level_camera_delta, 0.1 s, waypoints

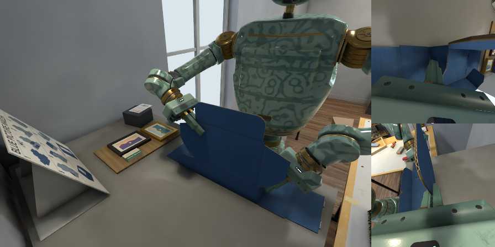R 33 282 476, 63 58 -52, -64 0 -77, 3. L 222 430 381, -58 80 13, -54 -50 67, 0. Base. Camera 474, -3 48 88, 100 5 0

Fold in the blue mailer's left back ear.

R499503500500501498497 L467499516479491492501 B500500500
